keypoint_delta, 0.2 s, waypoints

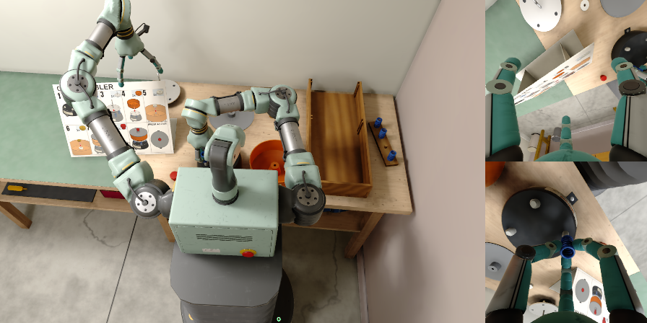R -162 1114 782, 1 100 0, -97 1 -22, 18, tips 0 -16 146, 17 10 147, -13 8 146. L -390 899 1001, 0 100 0, 100 0 -5, 142, tips 0 82 147, 71 -41 147, -71 -41 147. Base. Camera 1238, -1 83 56, 100 2 0

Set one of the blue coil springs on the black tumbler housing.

R499504500485499496514499503t500512494i484490491m515492492 L500500500500500500500500500 B500500500
